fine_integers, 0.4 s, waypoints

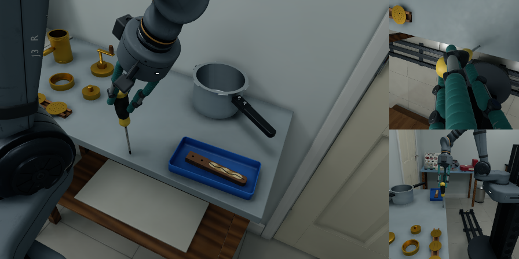R 480 72 181, 8 44 -89, 78 -59 -22, 36. Base. Camera 66 -242 592, 68 23 -69, 41 -91 10
47981,7214,18124,-24778,-11651,-3751,3623,0,0,0

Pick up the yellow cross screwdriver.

47564,4460,17779,-23135,-10867,-5067,133,1,-1,0
